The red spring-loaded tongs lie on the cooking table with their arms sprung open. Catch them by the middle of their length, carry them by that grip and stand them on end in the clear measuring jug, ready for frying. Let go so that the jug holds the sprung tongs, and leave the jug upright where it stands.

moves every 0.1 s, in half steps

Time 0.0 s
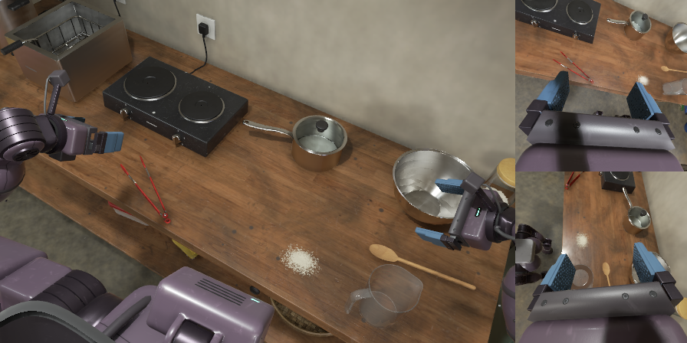C551 R587660356441556557544463582094e624694267 L425654394542564565588489454094e345685350

hold
R503500498 L501510509499498498500
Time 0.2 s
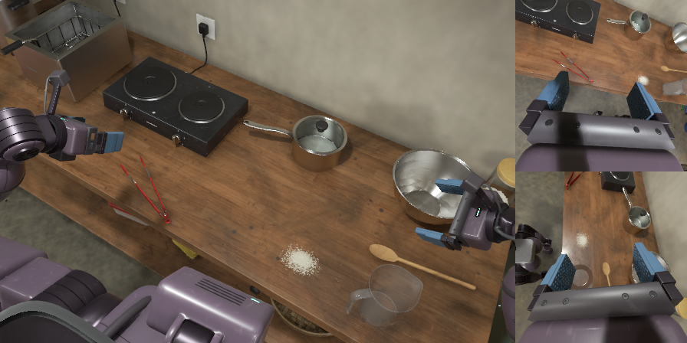C551 R587660356441556557544463582094e624694267 L425654394542564565588489454094e345685350

R507500496 L503526524495496496500
R512500490 L508548542491492494500
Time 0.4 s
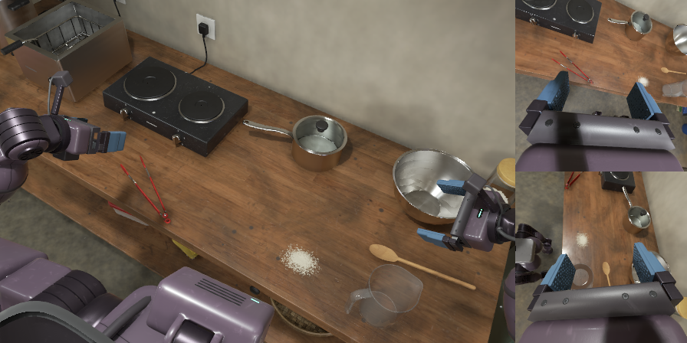C551 R588660355441556557544463582094e624694267 L425657397542564564589487455094e345686349

R519500486 L510568560487488491500
R529500479 L511582566487482491500
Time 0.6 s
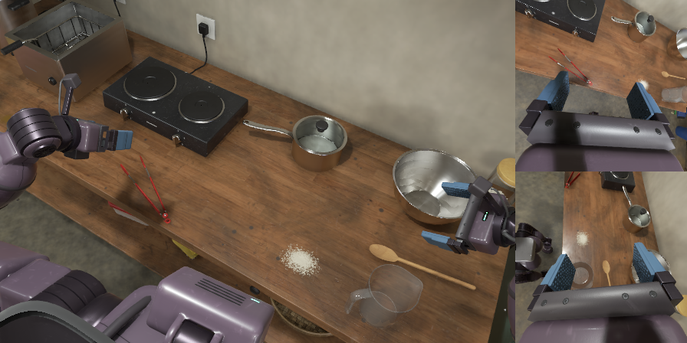C551 R591660354441556557544463582094e624694265 L426665404541566563590482460094e345688348

R535500473 L509590567487478491500
R541500467 L509592563489476493500
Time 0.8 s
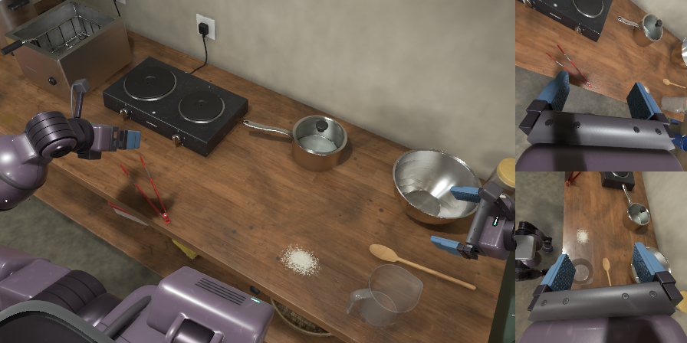C551 R594660351441556557544463582094e625694262 L427674410538568563592478469094e345689348

R544500465 L507594560489472493500
R550500464 L506598555491468494500
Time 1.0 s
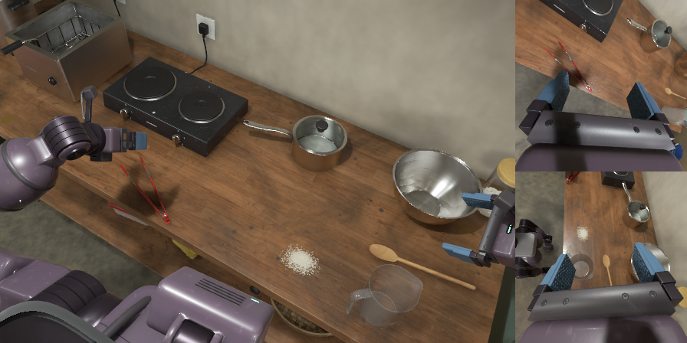C551 R599660347441556557544463582094e625694259 L428683416533570564594475479094e346690348

R554500461 L505600549492464495500
R554502459 L504598540493462500500
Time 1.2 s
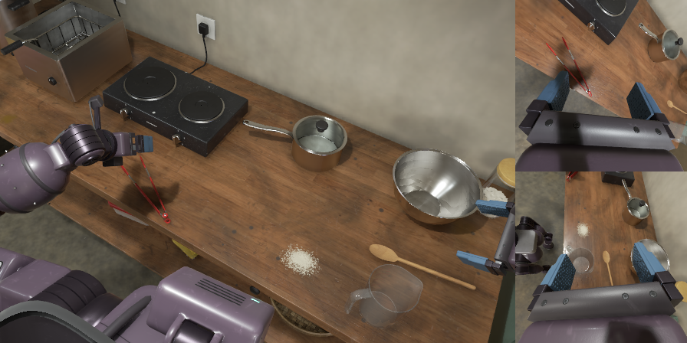C551 R603660344440556557544463582094e625694255 L428691420528571565596473488094e346691349

R556500458 L503594531495460503500e514504526
R556502458 L502590525496460505500e520510532
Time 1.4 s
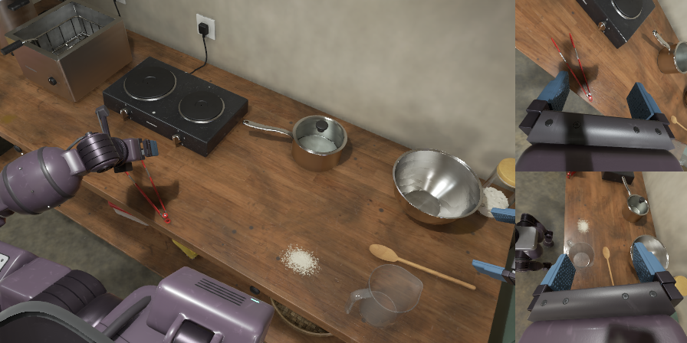C551 R610660339441556557544463582094e626694251 L429703424515572567597474506094e348690351

R554500459 L500588519497462507500
R553500460 L501586516496462509500
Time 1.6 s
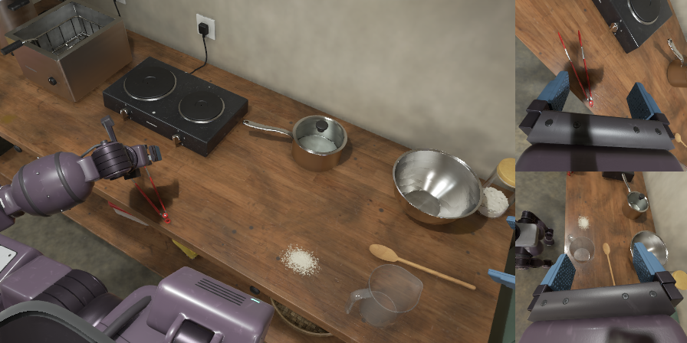C551 R614661336440556557544463582094e626694248 L429710426507573568596476516094e350692355

R552500462 L502582511496464512500
R546500464 L503580508494464513500e540528545
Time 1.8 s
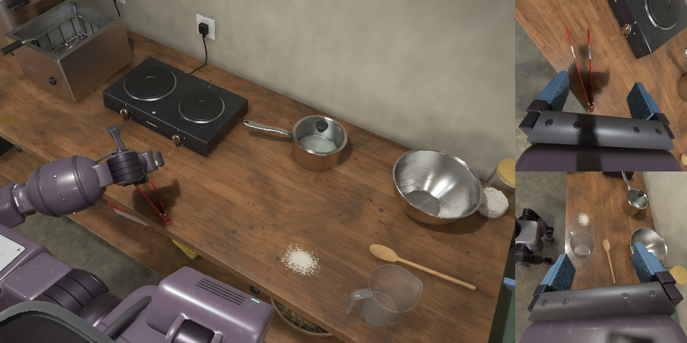C551 R621660331440556557544463582094e626693245 L429720427493575566593481531094e353693359

R542500469 L502582506492466517500e546546542
R537500472 L503580505490468518500
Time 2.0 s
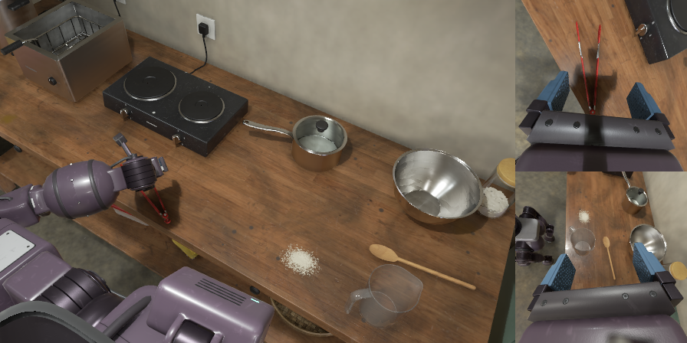C551 R625660328441556557544463582094e626693243 L429729428480576562590488543094e357697364

R533502477 L505576504488472519500
R524500482 L507560503490478514500
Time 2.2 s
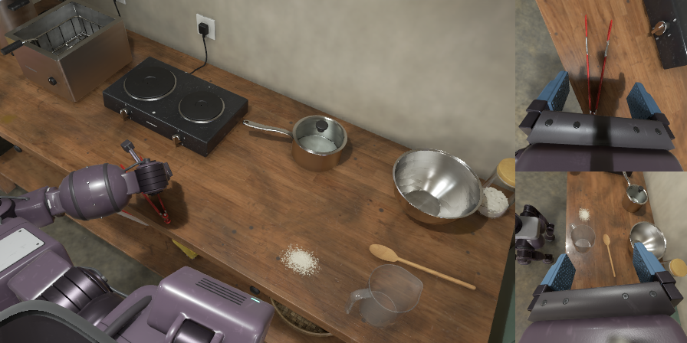C551 R628661326440556557544464582094e626692242 L429735428472576558587494550094e362702367

R514500489 L504542502492484510500
R507500493 L501522502494492506500
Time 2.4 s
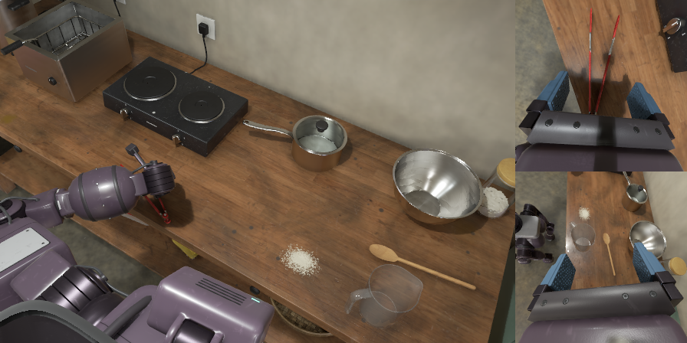C551 R629660325440556557544463582094e626692241 L430740429465577553583499556094e366706369

L500510500
hold
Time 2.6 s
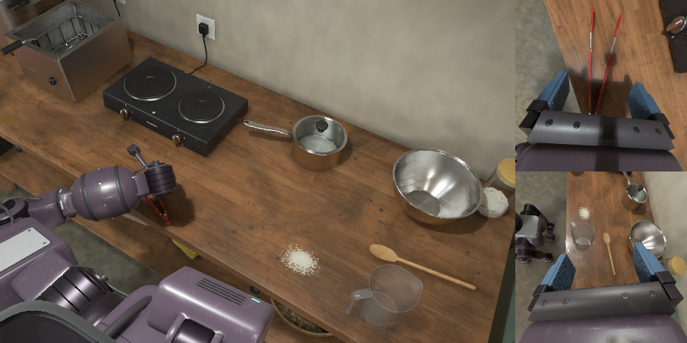C551 R630661324440556557544463582094e626692241 L430741429464577553583500556094e367706370

hold
hold
L494518509500500500472
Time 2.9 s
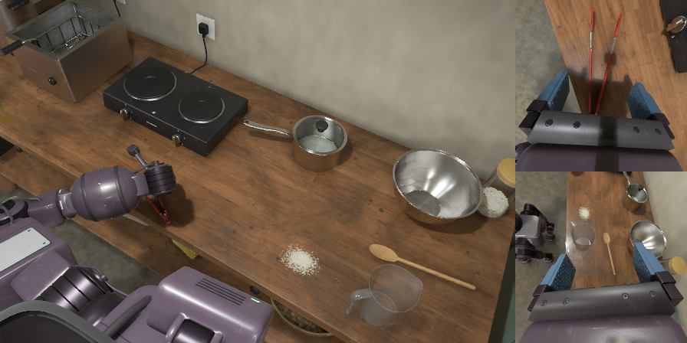C551 R630661324440556557544463582094e626692241 L430741429464577553583500556094e367706370

L486538518
L478556526
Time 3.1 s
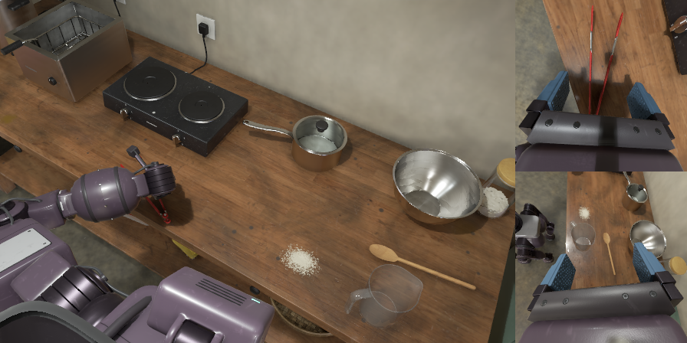C551 R630661324440556557544464582094e626692241 L429744430464577553583500556094e366707369

L479562527
L483560522
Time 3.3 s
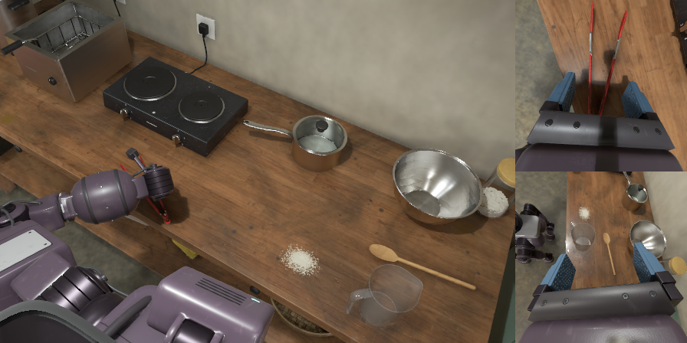C551 R630661324440556557544464582094e626692241 L426750433464577552583500556068e366709368

L489548516
L492534510
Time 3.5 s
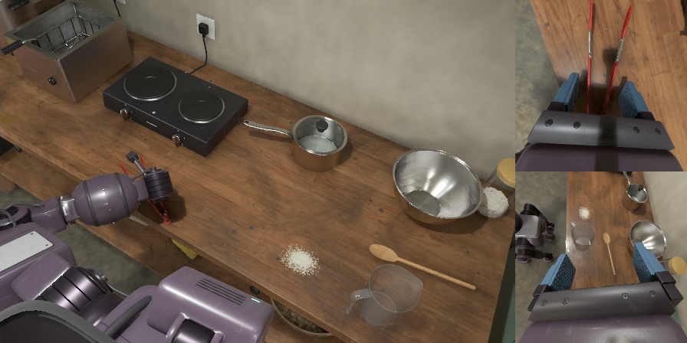C551 R630661325440556557544464582094e626692241 L425756435464577552583500556066e367710367

L496522505
L498512501
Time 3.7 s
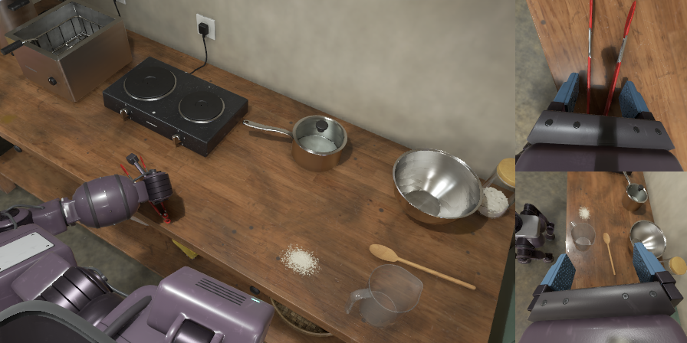C551 R630660324440556557544463582094e626692241 L425758436464577553583500556066e367711367

L500504500
hold
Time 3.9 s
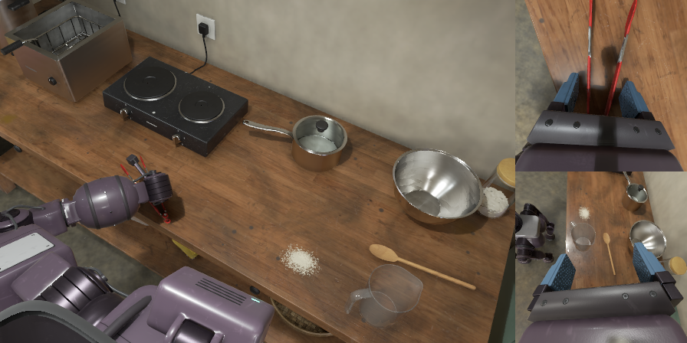C551 R630660324440556557544463582094e626692241 L424759436464577553583500556066e367711367

hold
L500500500500500500460
L500500500500500500460
L500500500500500500460
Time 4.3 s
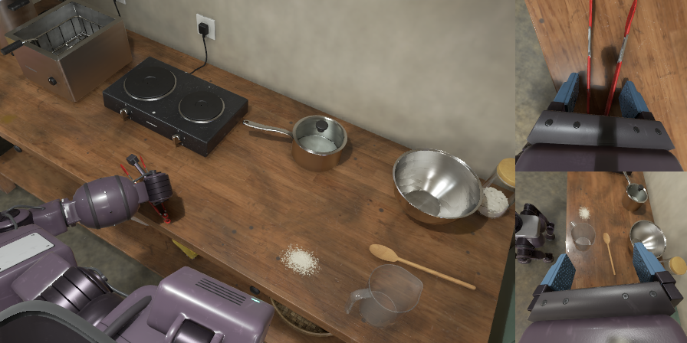C551 R630661324440556557544463582094e626692241 L424759436464577553583500556066e367711367

hold
L500500500500500500460
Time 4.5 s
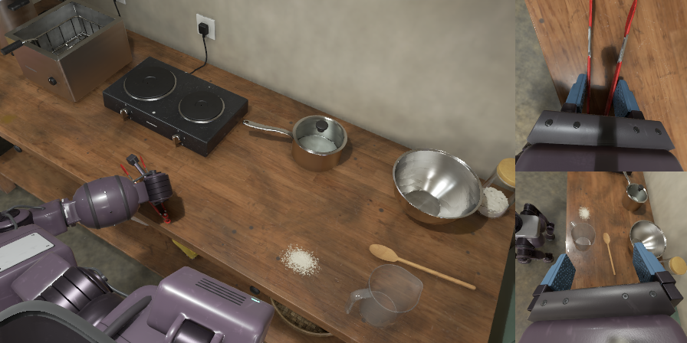C551 R630661324440556557544463582094e626692241 L424759436464577553583500556038e367711367

L500500500500500500460
L500500500500500500490
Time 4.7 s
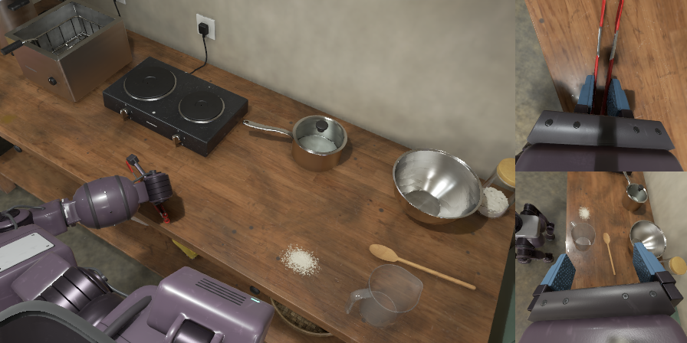C551 R630661324440556557544463582094e626692241 L424759436464577553583500556017e367711367

L500500500500500500490
L500500500500500500494
L500500500500500500494
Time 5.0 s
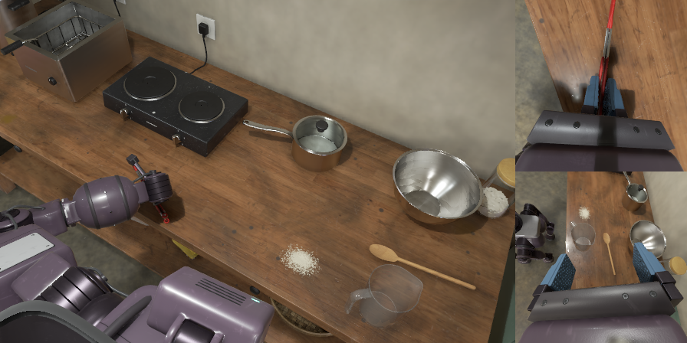C551 R630661324440556557544463582094e626692241 L424759436464577553583500556012e367711367

L500490500500500500494
L502472499
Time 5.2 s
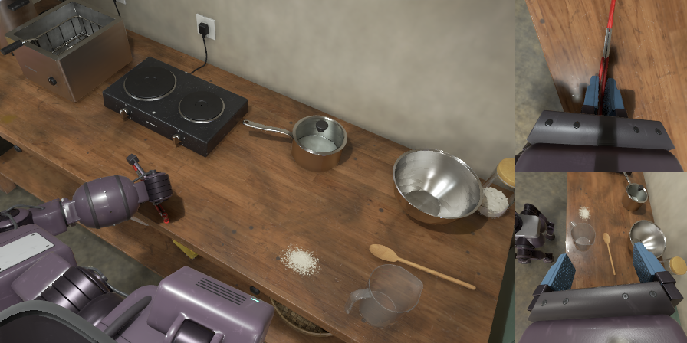C551 R630661325440556557544464582094e626692241 L424758436464577553583500556012e367711367

L511444495503502493500e490484499
Re499504506 L525416491509504480500
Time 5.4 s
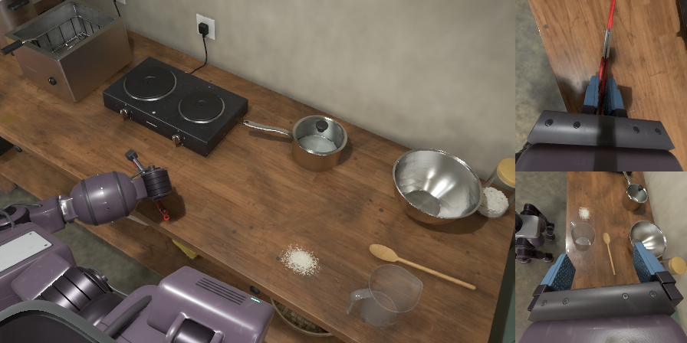C551 R630660325440556557544463582094e626692241 L426751435467578554583497555012e366709367

L539404483511506469500
L552406477511508465500
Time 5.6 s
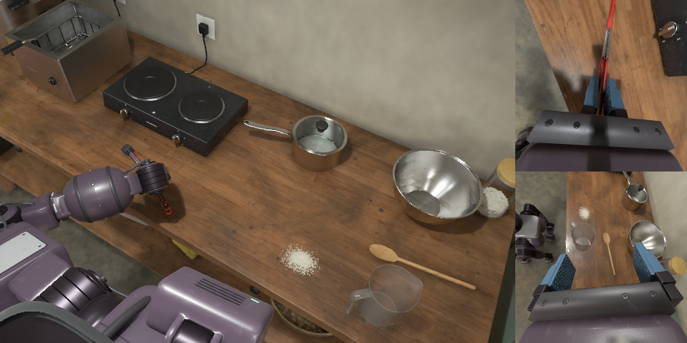C551 R630660324441556557544463582094e626692241 L430741433478578558584485553012e364707366

L565414471507508462500
L570420468504508462500
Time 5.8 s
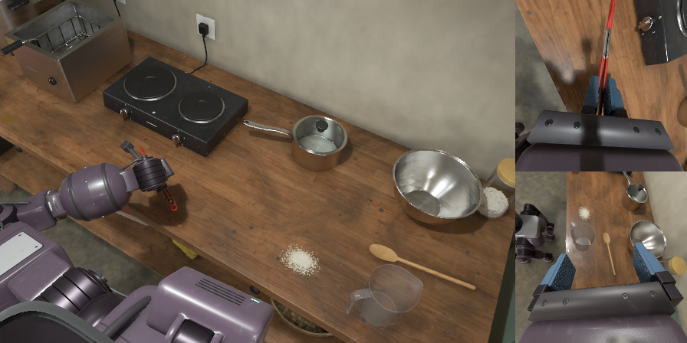C551 R630661324440556557544463582094e626692241 L437733430490579560582472550012e363706366

L576426464502508461500e518522505
L580430459499508461500e528532511
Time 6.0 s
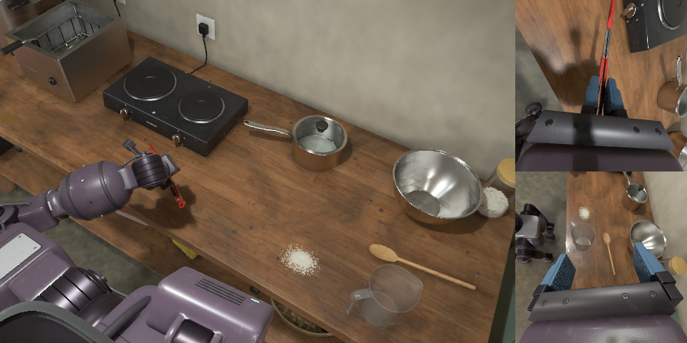C551 R630661324440556557544463582094e626692241 L443727427499579561580464548012e364708366

L585434456495506463500e538534519
L590438455491506463500e548532527
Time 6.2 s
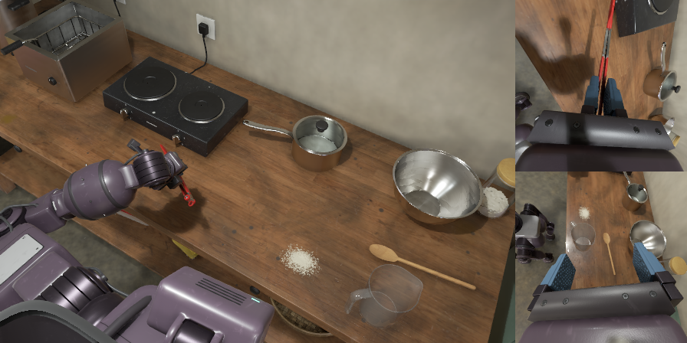C551 R630660325440556557544463582094e626693242 L453719422514579559574452547012e368711368

L593442453488508463500e559532534
L594448450485508465500e568534537
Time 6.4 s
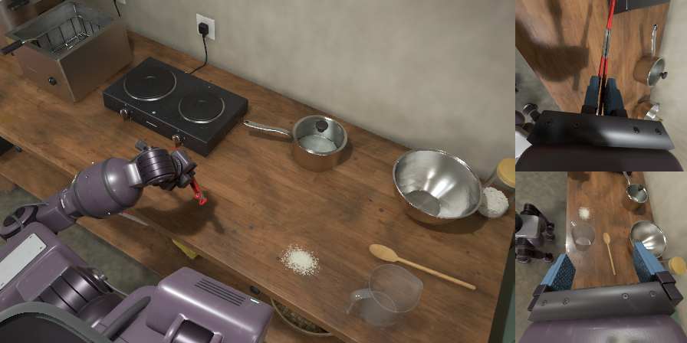C551 R630661324441556557544463582094e626692241 L463713417526579555569445547012e374714372

L596450449482506468500e579530543
L598450445479506471500e589526543
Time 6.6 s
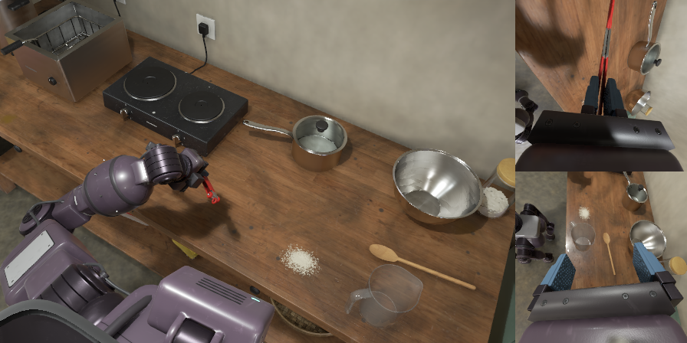C551 R630661325440556557544464582094e626693241 L473708412536579549563441550012e382717376

L597454444477506472500e592518544
L598460445475506476500e580496549
